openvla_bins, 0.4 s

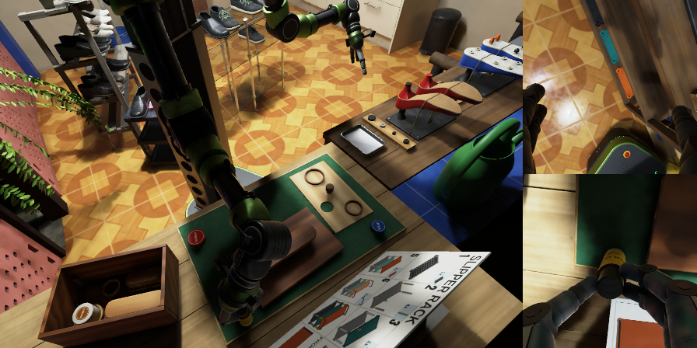R -44 312 644, 0 70 72, 74 -49 47, 20, tips 0 -19 145, 12 18 146, -12 18 147. L 448 -498 1284, 35 70 62, 2 66 -75, 126, tips 0 75 145, 12 -74 147, -12 -74 147. Base. Camera 780, -8 -64 -76

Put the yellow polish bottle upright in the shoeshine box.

123 111 109 128 129 129 6 128 130 128 128 126 128 128 125 127 128 128 128 128 128 128 255 128 128 128 128 128 128 128 128 128 128 128 128
